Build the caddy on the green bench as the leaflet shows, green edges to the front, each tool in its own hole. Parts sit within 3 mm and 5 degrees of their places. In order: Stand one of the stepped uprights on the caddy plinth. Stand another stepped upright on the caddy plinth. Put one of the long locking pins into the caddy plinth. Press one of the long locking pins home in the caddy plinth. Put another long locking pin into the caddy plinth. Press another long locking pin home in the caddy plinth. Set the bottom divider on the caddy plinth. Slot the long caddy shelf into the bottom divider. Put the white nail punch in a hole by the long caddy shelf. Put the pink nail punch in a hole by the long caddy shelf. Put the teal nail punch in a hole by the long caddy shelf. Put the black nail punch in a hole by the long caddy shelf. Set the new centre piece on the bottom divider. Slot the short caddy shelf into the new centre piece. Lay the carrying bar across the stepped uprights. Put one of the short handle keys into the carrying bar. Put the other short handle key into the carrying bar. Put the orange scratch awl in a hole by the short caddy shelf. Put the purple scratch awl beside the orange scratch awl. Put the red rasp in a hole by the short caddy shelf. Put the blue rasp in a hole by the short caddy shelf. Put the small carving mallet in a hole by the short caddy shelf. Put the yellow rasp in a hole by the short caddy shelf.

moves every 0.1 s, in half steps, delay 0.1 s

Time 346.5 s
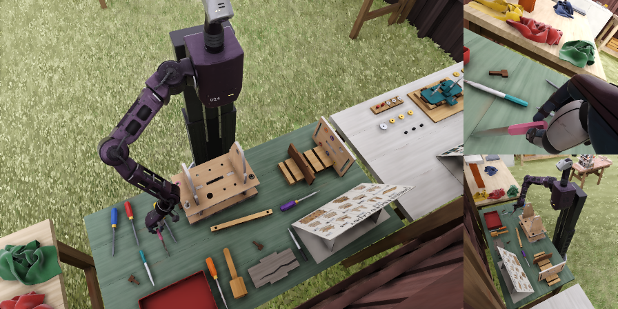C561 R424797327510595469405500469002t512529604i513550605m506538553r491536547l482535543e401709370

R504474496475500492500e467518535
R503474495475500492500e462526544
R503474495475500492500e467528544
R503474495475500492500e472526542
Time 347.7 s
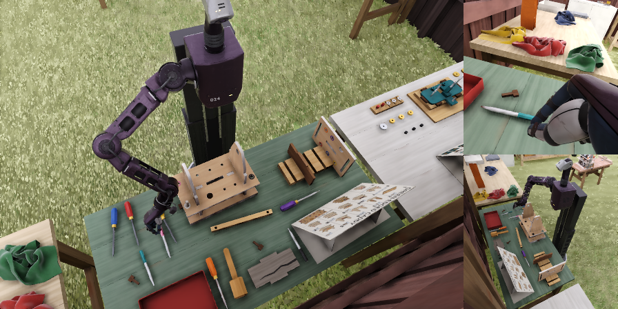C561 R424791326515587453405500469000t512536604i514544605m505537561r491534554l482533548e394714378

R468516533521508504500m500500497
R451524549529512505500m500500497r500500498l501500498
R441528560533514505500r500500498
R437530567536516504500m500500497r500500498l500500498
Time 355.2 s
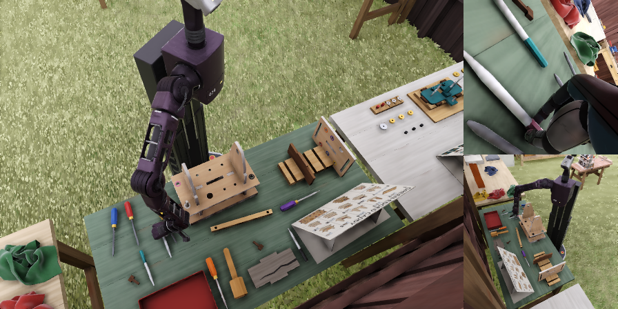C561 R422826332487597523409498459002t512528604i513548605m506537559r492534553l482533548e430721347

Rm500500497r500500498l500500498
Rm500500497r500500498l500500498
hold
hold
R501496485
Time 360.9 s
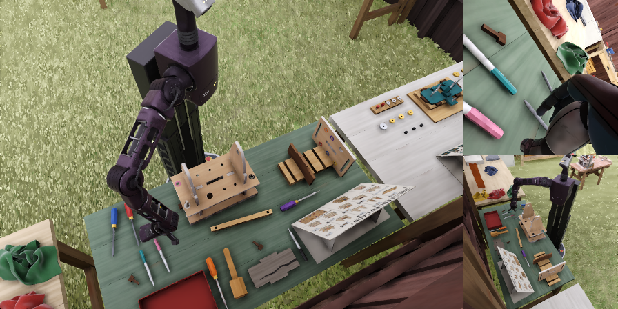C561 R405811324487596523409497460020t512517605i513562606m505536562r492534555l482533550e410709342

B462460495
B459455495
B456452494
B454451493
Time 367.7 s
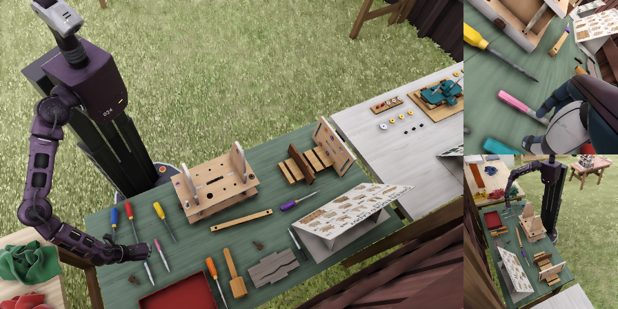C561 R410813311505600501592495538015t513520605i512559605m505537562r492534555l483533550e347725325

R513498518502474501500
R508498511502484501500
hold
hold
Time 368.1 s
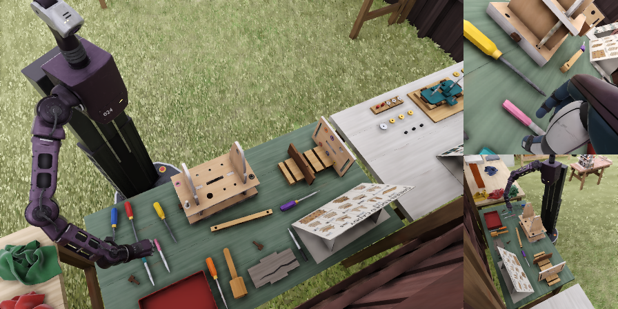C561 R412812313504600502587495550015t513520605i512559605m505537562r492534555l483533550e350726325

hold
R508512515
R518526531500502500500
R524536541
R523538543
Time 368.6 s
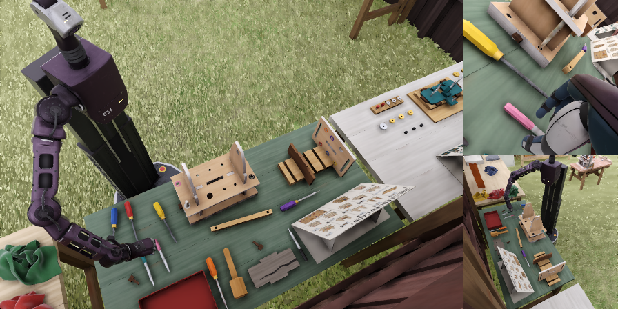C561 R414816317504600503587495549015t513520605i512559605m505537562r492534555l483533550e352729327

R519538534
R512534521
R505530512
R504526506
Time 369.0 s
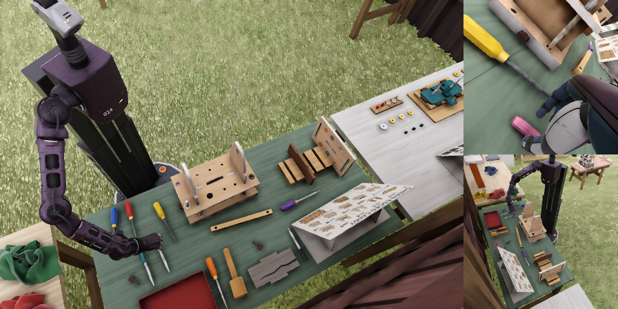C561 R417823322504600503587495549015t513520605i512559605m505537562r492534555l483533550e357734330

R503514504
hold
R499502502
R499502502
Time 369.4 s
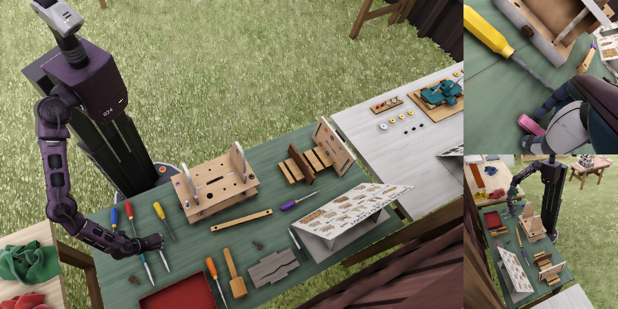C561 R418826322504600502587495549015t513521605i512559605m505537562r492534555l483533550e358736331

hold
R501502503501500498500t500499500
R501504503
R498508504
R501500503
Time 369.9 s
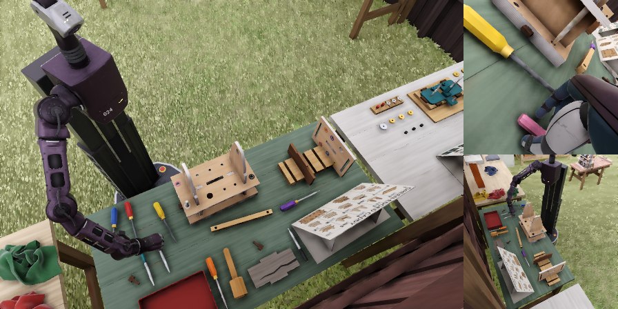C561 R418826322505600503587494549015t513520604i512559605m505537562r492534555l483533550e358736332

R501498503500500500500t499499500
hold
hold
hold
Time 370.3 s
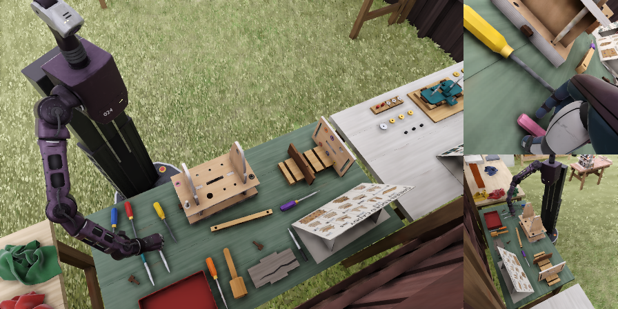C561 R418826323505600503587494549016t512520604i512559605m505537562r492534555l483533550e358736332

hold
Rt500505500i500495500
R498500504
Rt500505500i500495500
Rt500504500i500495500
Rt501504500i501495500
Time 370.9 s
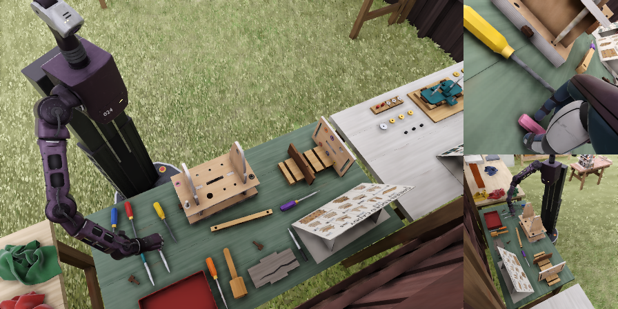C561 R417826323505600503587494549008t512525604i513553605m505537562r492534555l483533550e357736332

Rt501504500i501495500
Rt500505500i500495500
Rt500501500i500498500
Rt501507498i501493498m500500499l500500499
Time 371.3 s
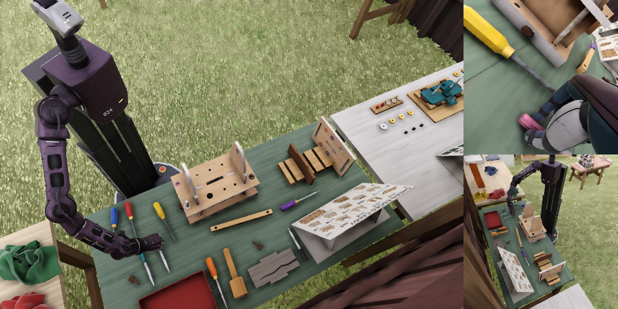C561 R417826323505600503587494549004t512527605i513550606m505537562r492534555l483533550e357736331

R502500501t501513495i502487494m500500497r500500497l500500498
Rt502517494i503484493
Rm500500497l501500498
Rt502517494m500500497r500500498l501500498
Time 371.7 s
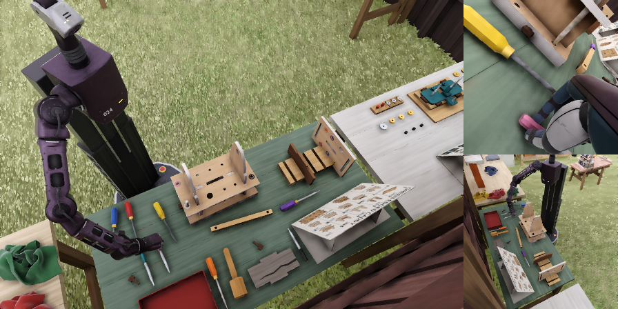C561 R417826323505600503587494549002t513528604i514548605m505537559r492534553l482533548e357736332

Rt501517494i502485494r500500498
Rm500500497r500500498l500500498
hold
Rm500500498r500500498l500500498
Rm500500498r500500498
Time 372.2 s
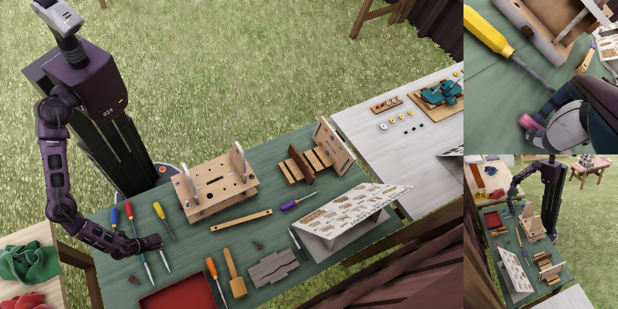C561 R418826323505600503587494549002t512528604i513548605m505537555r492534549l482533545e357736332

hold
Rm500500498r500501498l500501499
R502486501
R503468499499500502500
R503452495498500504500
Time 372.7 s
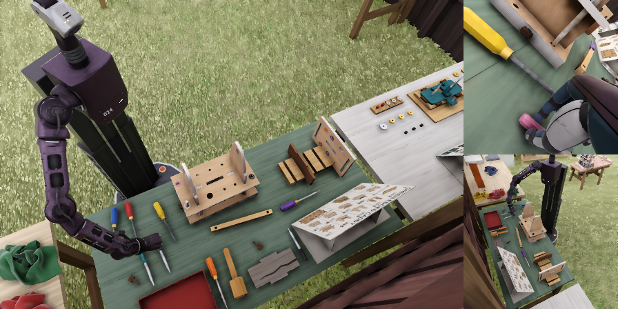C561 R418823322504600503587495549002t512528604i513548605m505537553r492535548l482534544e356734330

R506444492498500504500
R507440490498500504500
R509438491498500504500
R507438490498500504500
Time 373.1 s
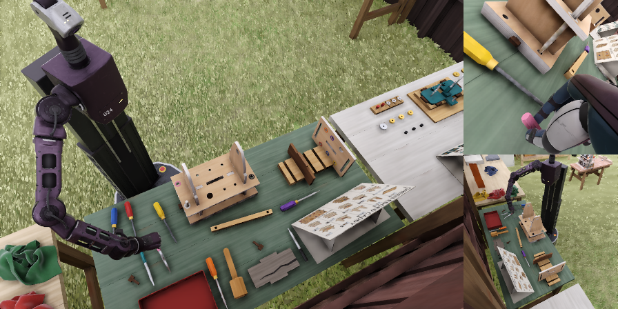C561 R419812320502600501587498549002t512529604i513548605m505537553r492535548l482534544e354725324

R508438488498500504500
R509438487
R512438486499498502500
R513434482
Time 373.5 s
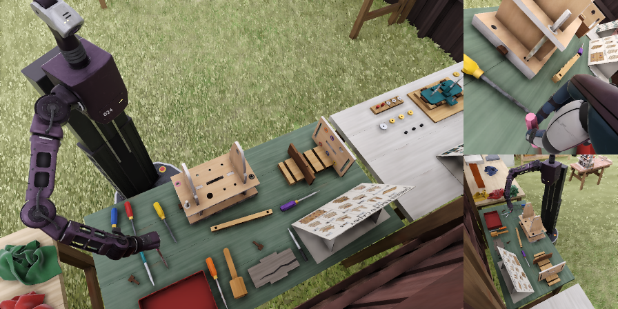C561 R421798317500600500587500549002t512529604i513548605m505537553r492535548l482534544e352716321

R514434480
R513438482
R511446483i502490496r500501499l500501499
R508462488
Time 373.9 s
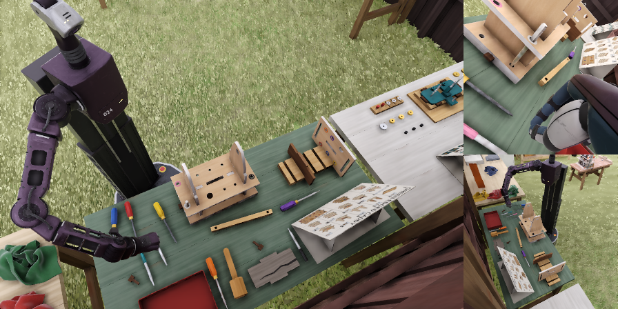C561 R423788313500600500587500549000t512535602i515542603m505537553r492535547l482534543e351710319

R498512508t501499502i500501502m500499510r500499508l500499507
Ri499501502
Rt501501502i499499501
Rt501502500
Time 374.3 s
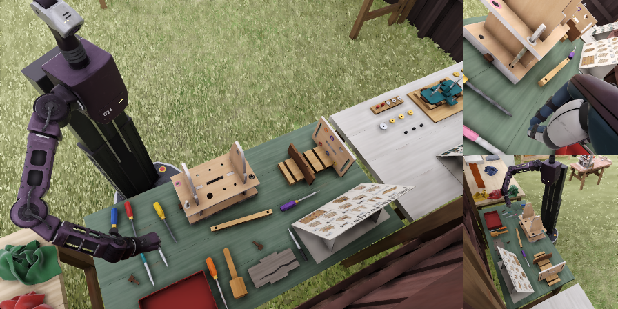C561 R423789314500600500587500549000t512533605i514544606m505536562r492534555l482533550e351711319

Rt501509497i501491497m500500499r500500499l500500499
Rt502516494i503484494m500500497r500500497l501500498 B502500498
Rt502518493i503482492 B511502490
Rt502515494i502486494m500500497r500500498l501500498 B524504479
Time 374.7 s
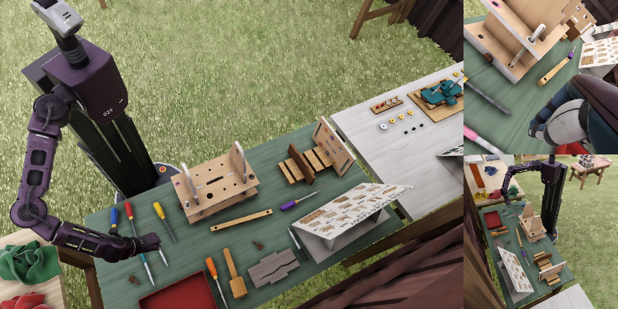C561 R422789312500600500588500548000t510534605i515540605m505536560r492534553l483533548e351711318

Rt502505499i500499500m500500497r500500498l500500498 B538505467
Rt503506499i500498499m500500499r500501500l500500499 B548506459
Rt503510497i500493497 B554506454
Rt502510497i500493497r499501500 B555506452
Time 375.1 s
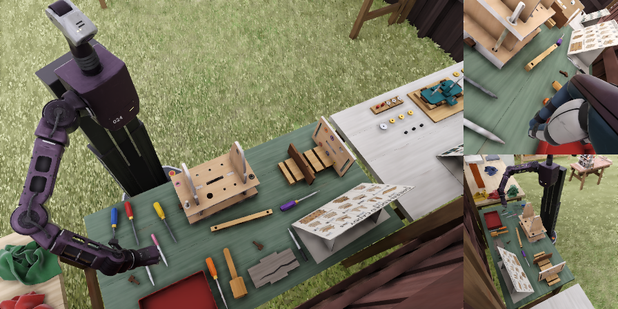C561 R426789294500600500593500536000t511534605i515540605m505536558r492535552l482533547e355711311

Rt502503499i499501500m500500501r500500501l500500501 B552506454
Rm500500502r500499502l500500502 B544506461
Rm500500503 B533505471
Rr500500502l500500502 B520503483
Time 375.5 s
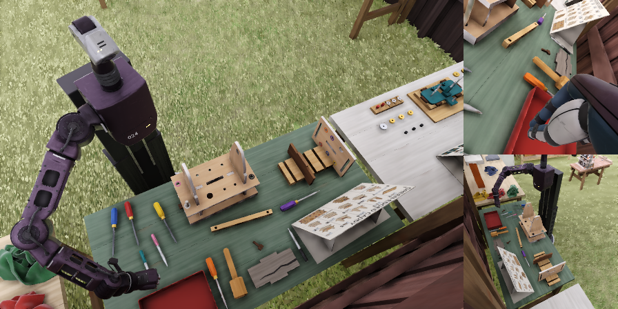C561 R426790281500600500596500527000t511533605i514541605m505536560r492534554l482533549e357711304

Rm500500502
hold
hold
hold
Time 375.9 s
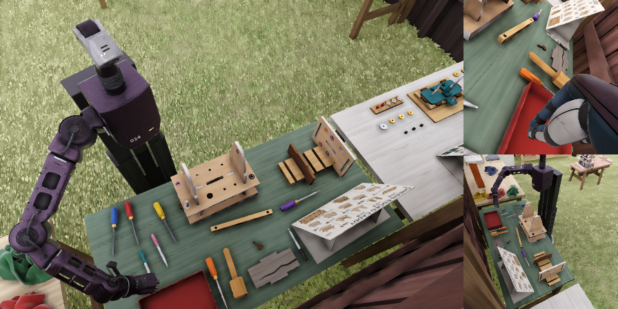C561 R425789280500600500597500526000t511533605i514541605m505536562r492534555l482533550e357711303

hold
hold
hold
Rr500500501
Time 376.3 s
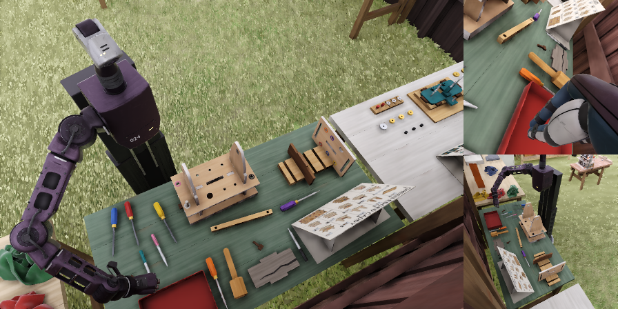C561 R425789280500600500597500526000t511533605i514541605m505536562r492534555l482533550e357711303

hold
hold
hold
hold
R503516513493500496500t502505499
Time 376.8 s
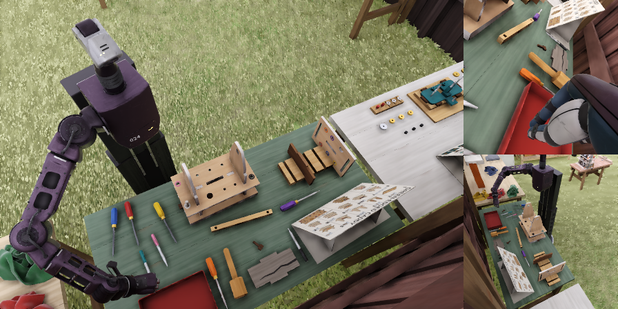C561 R425790280500600500597500526000t511533605i514541605m505536562r492534556l482533550e357711303

R504536524484500492500
R497550541477500488500
R492554552471498486500t502504499
R482550563470494485500t502500500i500504501
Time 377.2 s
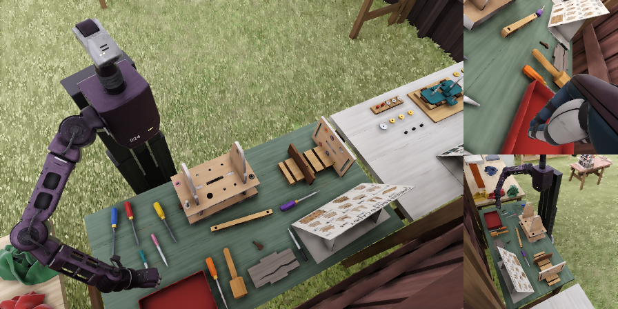C561 R425798286507599486596497526000t511533605i514542605m505536562r492534556l482533550e354714306

R473544567469490487500
R466536572469488487500t502488499i498517501e481494506
R464528576470486485500t501488499i498515500e487490503
R461522579469486487500i498512499
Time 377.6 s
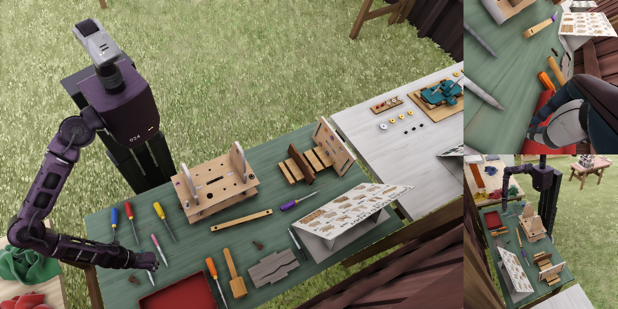C561 R419806299518592466594494535007t513525605i513553606m505536562r492534556l482533550e350714308

R459518582470484487500
R457516581472484488500i500503500
R460512580473484487500i500501500
R469506567477484488500
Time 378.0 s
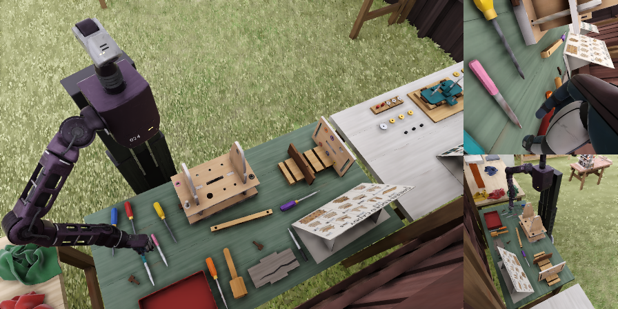C561 R410809316532580450588494547014t512520604i513558605m505536562r492534556l482533550e345717312

R479504552482488491500
R490502529
hold
R503500504500498500500
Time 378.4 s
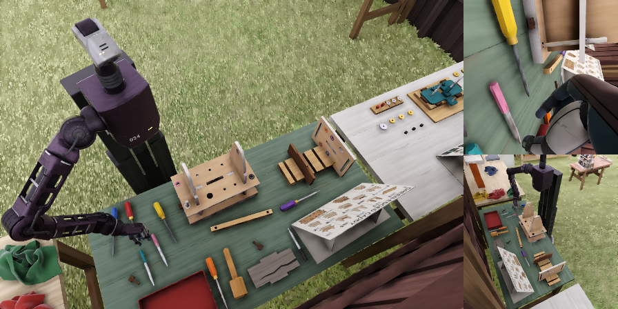C561 R408809321536576447586495551014t512520604i513558605m505536562r492534556l482533550e343719314

hold
hold
hold
R510516512
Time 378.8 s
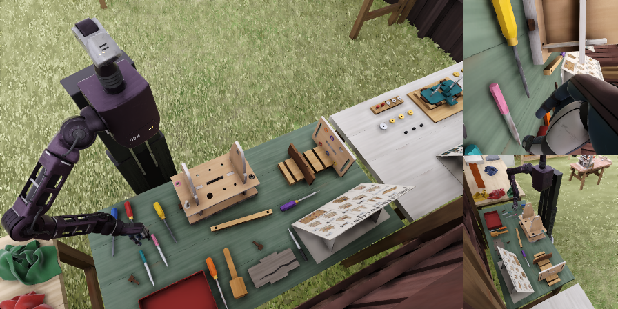C561 R408810321537576447585495552014t512520604i513558605m505536562r492534556l482533550e343719314

R518534522
R522546531500502500500e538546504
R524548532
R520546528
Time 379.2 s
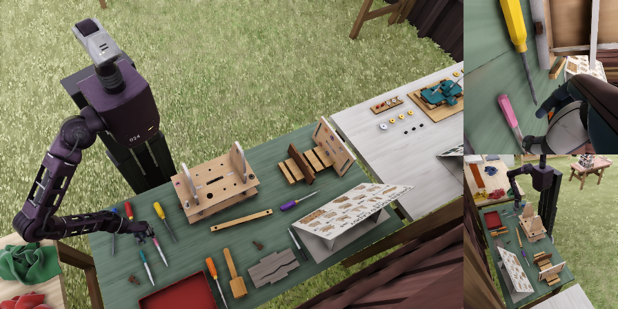C561 R412818326537576447586494551014t512520604i513558605m505536562r492534556l482533550e350727314

R513540518
R506532510
R502526505
R501516503
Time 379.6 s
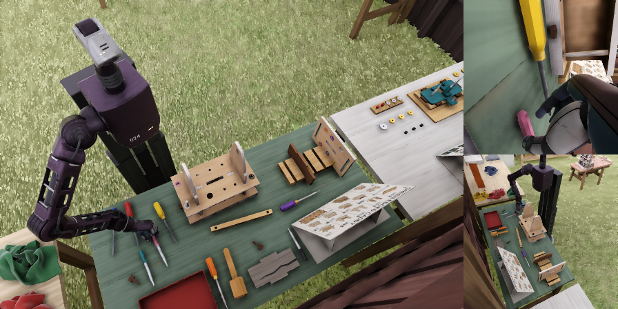C561 R413825329537576447586494551014t512520604i513558605m505536562r492534556l482533550e354733317

hold
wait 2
R502502501
R502504501
R502504501
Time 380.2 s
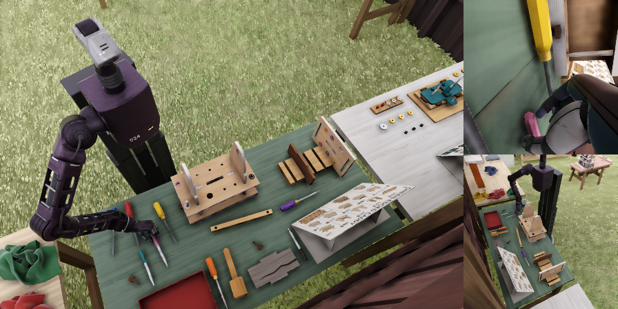C561 R413826329537576447586495551014t512520604i513558605m505536562r492534556l482533550e354734317

R501504503
R502500501
Rt502499500
hold
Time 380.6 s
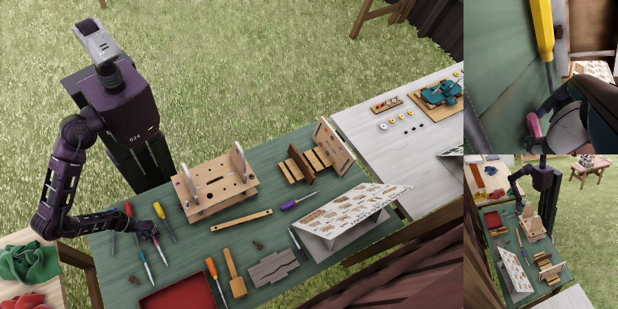C561 R413826329537576447586495551014t511520604i513558605m505536562r492534556l482533550e354734317

hold
Rt502499501
hold
Rt502500501i500498500
Rt501505500i500495500
Rt501506500i500495500
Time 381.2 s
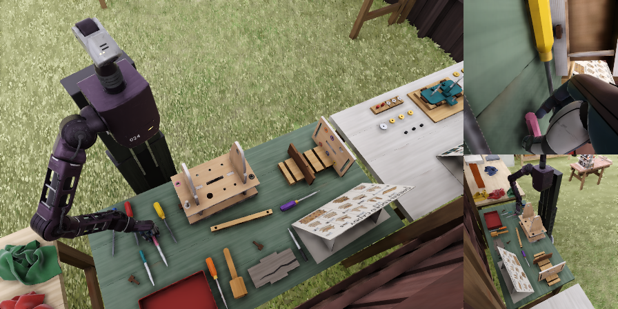C561 R413826329536576447586495551013t512521605i513557606m505536562r492534556l482533550e354734317

Rt501506500i501494500
Rt501506500i501494500
Rt501506500i500494500
Rt501507500i500494500
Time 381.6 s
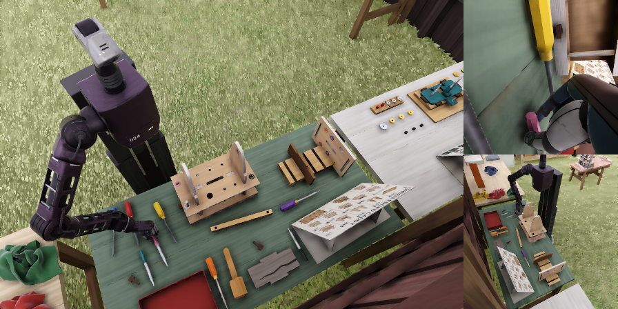C561 R413826329537576447586495551003t511527605i513550606m505536562r492534556l482533550e354734317

Rt501503499i500497499
Rt502509497i502491497m500500499r500500499l500500499
R502500501t503515494i503486494m500500497r500500497l500500498
Rt502511496i502491496l501500498
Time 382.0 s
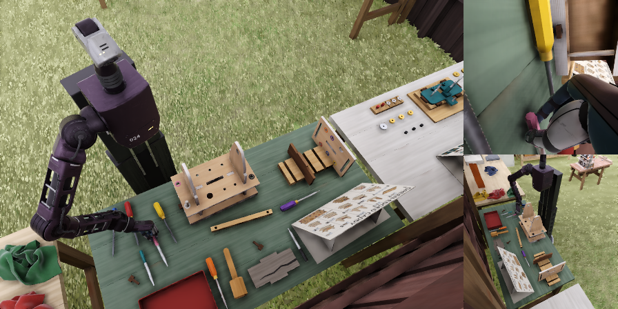C561 R413826328537576447586495551001t512528605i514549606m505536561r492534555l482533549e354734317

Rt501508497i500493497m500500497r500500498l501500498
Rm500500497r500500498l501500498
Rt501507498r500500498l500500498
Rm500500497r500500498l500500498
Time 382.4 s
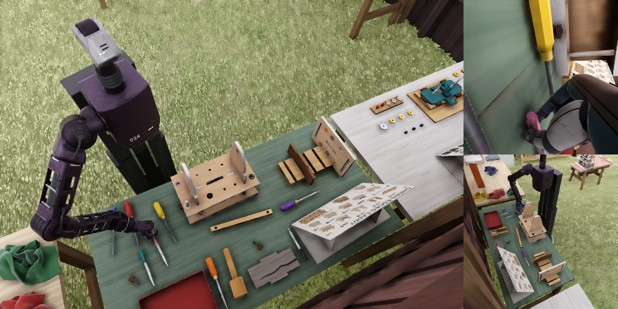C561 R413826329537576447586494551002t512528604i513549605m505537557r492534551l482533546e354734317

hold
Rr500500498l500501499
Rm500501498l500501499
hold
Rr499501499
R502498501501500503500
R502490501504500504500
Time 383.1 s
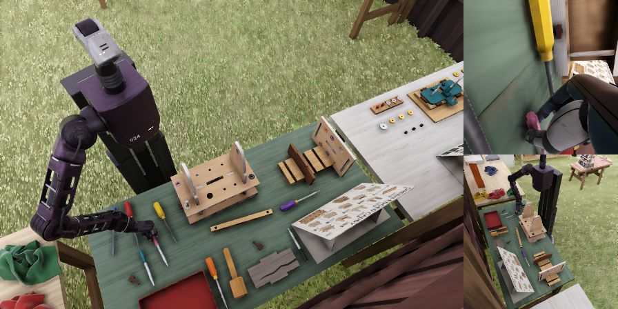C561 R413826329536577447586495551003t512528604i513549605m505538554r491535549l482534544e354734317

R503482499510500507500
R504474497515500510500
R504470496519500512500
R506462492526500515500t501509497i501491497r500501499l500500499
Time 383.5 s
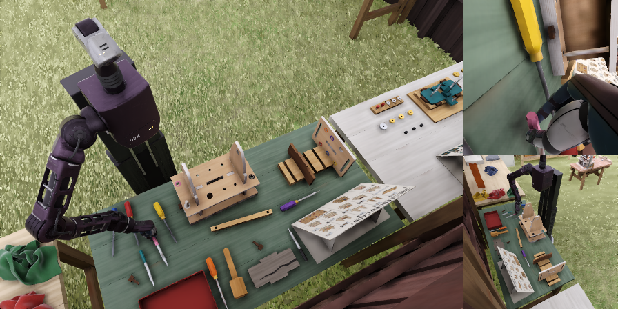C561 R414822328531583455586495551003t512528604i513549605m505538554r491535549l482534544e352729314

R508456488531500518500t501511497i502490497
R512452486532500521500t501512497i502488496m500500499l500501499
R514452485534500521500t502514496i503487495r500501499
R516452481535500520500t502515495i502485494
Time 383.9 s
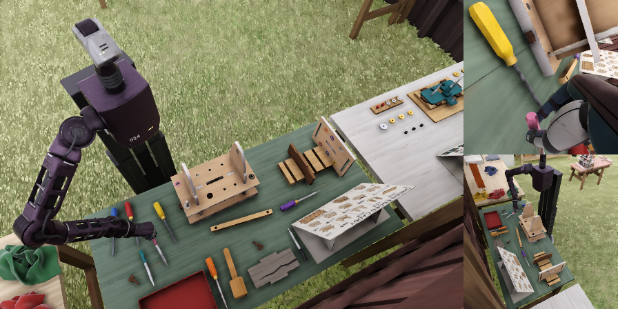C561 R415812326518596477587496549002t512529605i515549605m505538553r491536547l482535543e352718308

R518456478535500520500t502517494i502484493
R519458476534500521500
R520460474534500521500
R519462471534500521500
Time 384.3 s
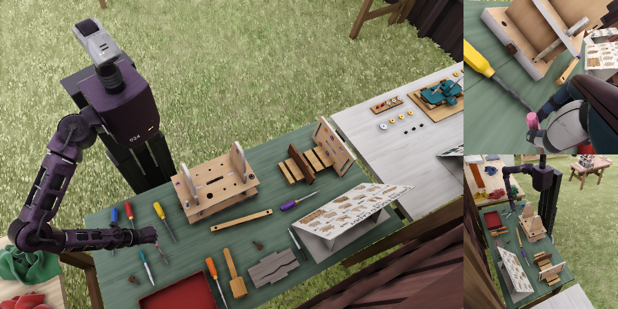C561 R417805322506600498587496548002t511529604i513548605m505538553r491536547l482535543e358708302

R520466470532500521500
R521468468532500521500
R523470467534500521500e536500491
R525470463534500521500e542504492
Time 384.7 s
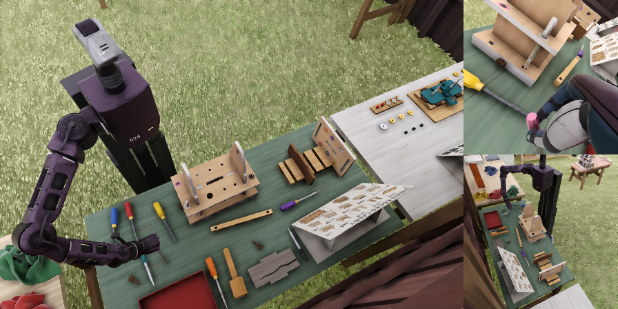C561 R421798316491597521588497548002t511529604i513548605m505538553r491536547l482535543e365706300

R525470463532500521500t503515495i503486495
R526464462533500519500t503517494i503484494
R527460464533500519500t503514495i502486495
R521458470528500516500t503512496i501488495
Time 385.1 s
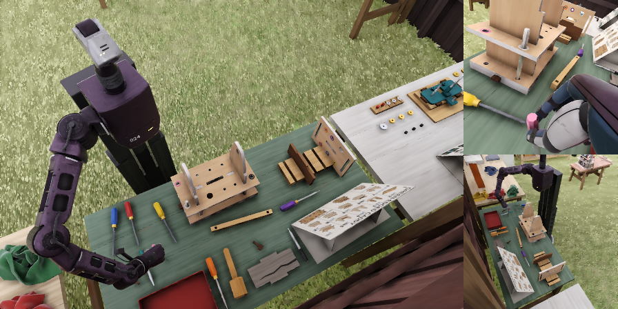C561 R425791308479588543588498547001t511529604i514548606m505538553r491536547l482535543e376707298

R517460479520500514500t504514495i502486494
R508474488512500508500t504516494i502485493
R504488497t504517494i502484493
hold
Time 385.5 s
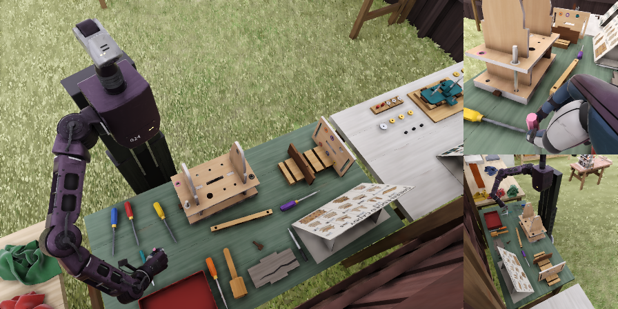C561 R427786305474582552588499547002t512529604i514548605m505538553r491536547l482535543e381707298

hold
hold
hold
R500500504t506515495i496484493
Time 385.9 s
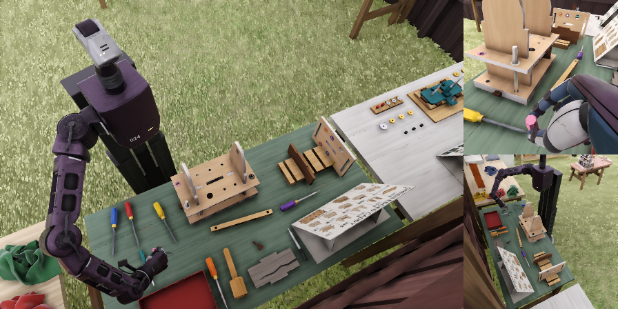C561 R428786305474582551588499547000t510530604i520547605m505538553r491536547l482535543e381707298

R498500504
R498500504t508515495
Rt507516494i503484494
hold
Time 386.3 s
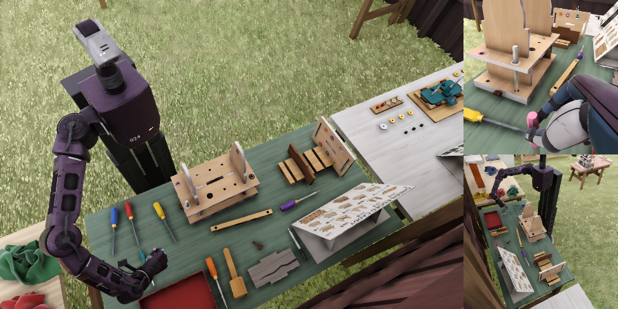C561 R427786306474582551588499547002t515529605i515549606m505538553r491536547l482535543e381707298

Rt501517494i502484493
hold
R509484509500506500500
R524462514502516501500
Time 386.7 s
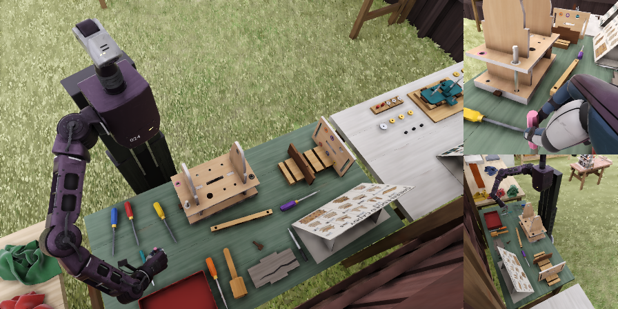C561 R428785306474582552589499546002t514529605i513548605m505538553r491536547l482535543e380706298

R541436521504526500500
R555418528507534499500
R561410526507540499500
R563410522507542499500
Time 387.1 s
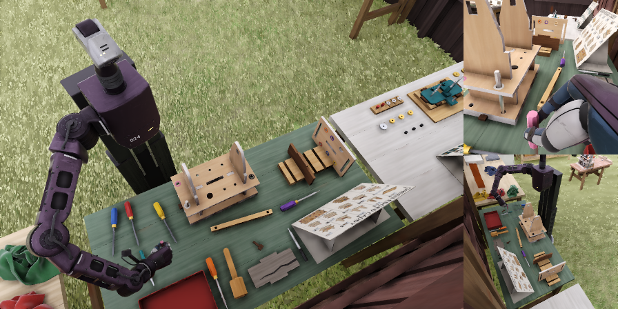C561 R438771310486580559597498526002t514529605i513548605m505538553r491536547l482535543e375697297

R560410519508540497500
R559412516509540496500t500516494
R553422511508536497500
R541436507505530498500
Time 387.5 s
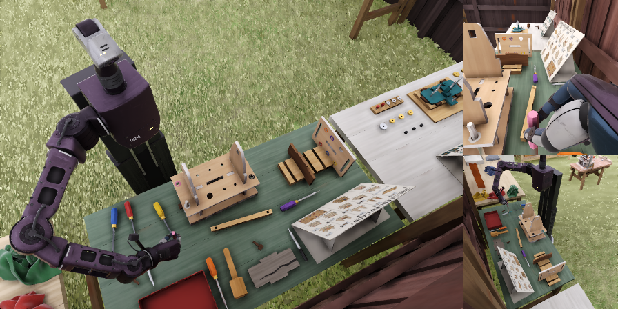C561 R451752313506576565600495496002t513529605i513548605m505538553r491536547l482535543e371688297

R527458504504520497500
hold
hold
hold
